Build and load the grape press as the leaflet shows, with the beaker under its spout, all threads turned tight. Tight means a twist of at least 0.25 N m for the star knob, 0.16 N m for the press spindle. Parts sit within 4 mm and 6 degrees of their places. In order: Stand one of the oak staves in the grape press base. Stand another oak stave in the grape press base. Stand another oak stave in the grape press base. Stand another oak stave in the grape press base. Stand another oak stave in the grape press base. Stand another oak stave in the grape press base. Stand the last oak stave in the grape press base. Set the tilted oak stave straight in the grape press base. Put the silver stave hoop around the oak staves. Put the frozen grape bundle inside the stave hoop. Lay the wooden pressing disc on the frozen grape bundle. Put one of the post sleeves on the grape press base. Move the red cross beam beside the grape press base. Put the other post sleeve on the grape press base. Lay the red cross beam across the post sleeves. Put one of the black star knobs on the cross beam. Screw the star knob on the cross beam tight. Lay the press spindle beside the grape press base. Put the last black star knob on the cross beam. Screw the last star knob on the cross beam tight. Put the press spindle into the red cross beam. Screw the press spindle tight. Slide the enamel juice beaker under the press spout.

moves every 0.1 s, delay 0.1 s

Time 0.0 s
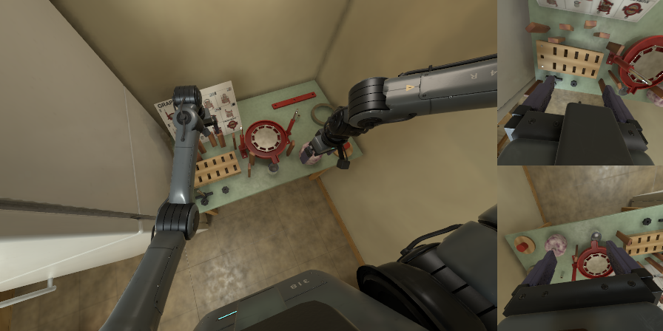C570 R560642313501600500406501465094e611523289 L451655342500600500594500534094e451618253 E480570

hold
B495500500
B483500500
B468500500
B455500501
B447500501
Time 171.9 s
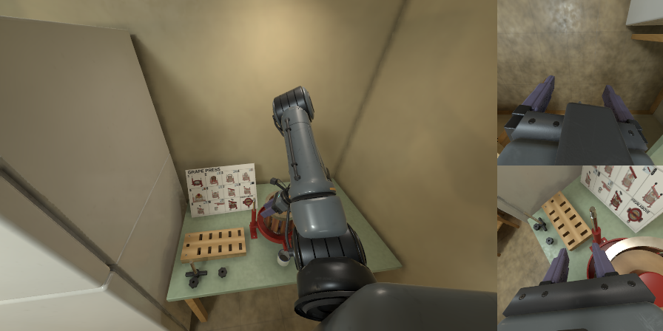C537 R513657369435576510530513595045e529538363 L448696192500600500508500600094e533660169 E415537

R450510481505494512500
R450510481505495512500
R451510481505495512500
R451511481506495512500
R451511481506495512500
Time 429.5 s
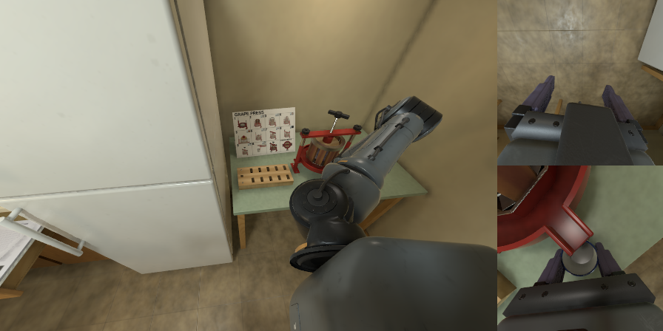C546 R610689395516594531589500454057e597555342 L448692193500600500508500600094e533657172 E415546

R512501503e508508493
R508503502e507508494
R504503501
hold
hold
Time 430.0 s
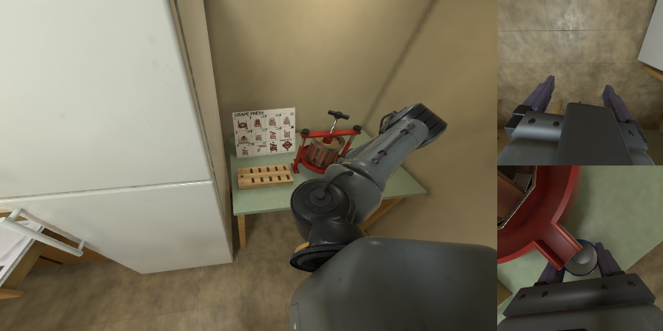C546 R615690396515594531589501454057e600558339 L448692193500600500508500600094e533657171 E415546

hold
R500501500500500501523
hold
R500501499500500500500
hold
R499501500
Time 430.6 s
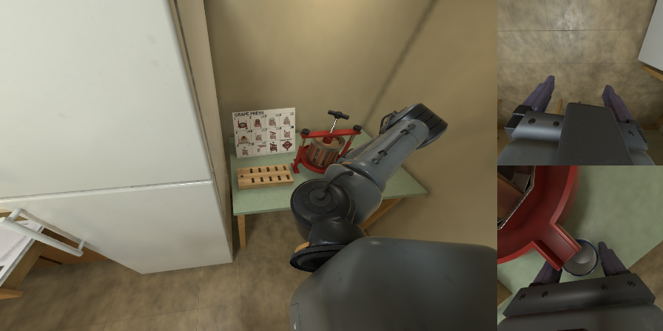C546 R615690396515594531589501454074e600558339 L448692193500600500508500600094e533657171 E415546

hold
R499492498
R497478493e494475499
R497467486500500500514e484459504
R498462481e476453506
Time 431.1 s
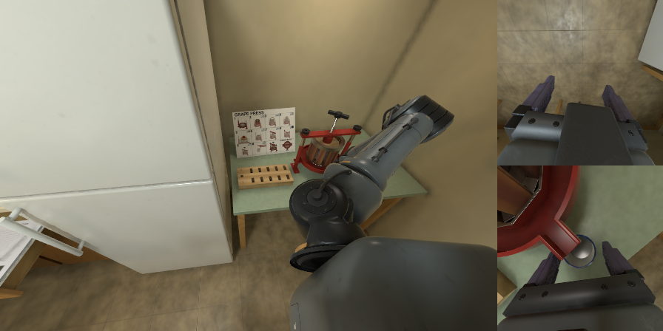C546 R614684394515594531589501454080e599553339 L448692193500600500508500600094e533657172 E415546

R500462477e471454507
R502464475e469460507
R503468476e471467505
R502474480e478475501
R502481485e487483498
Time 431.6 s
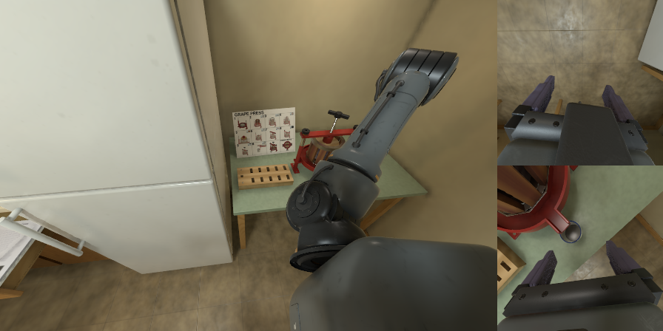C546 R615663381515594531589501454094e582527342 L448692193500600500508500600094e533657171 E415546

R502488491e494489496
R501493495e498494496
Re500497498
hold
hold
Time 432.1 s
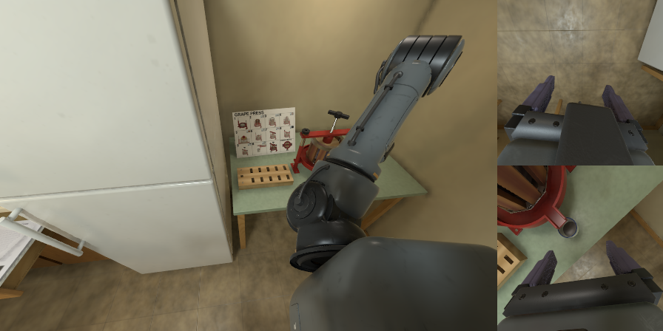C546 R615659378515594531589501454094e580524341 L448692193500600500508500600094e533657172 E415546

hold
hold
hold
hold
hold
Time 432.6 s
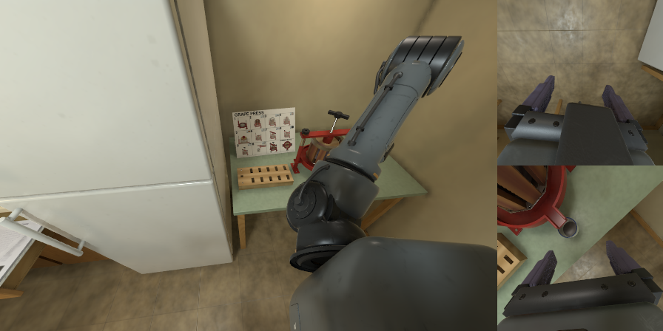C546 R615660378515594531589501454094e580524341 L448692193500600500508500600094e533657171 E415546

hold
hold
hold
hold
hold
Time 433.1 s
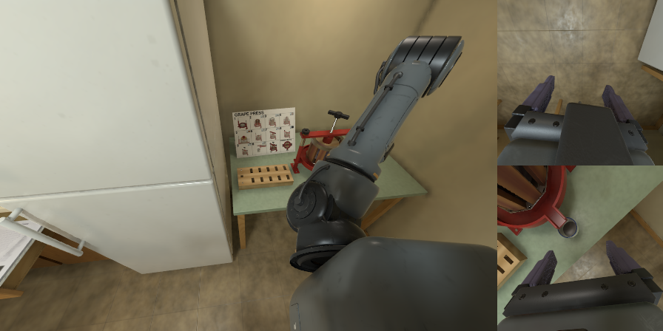C546 R615660378515594531589501454094e580524341 L448692193500600500508500600094e533657171 E415546

done
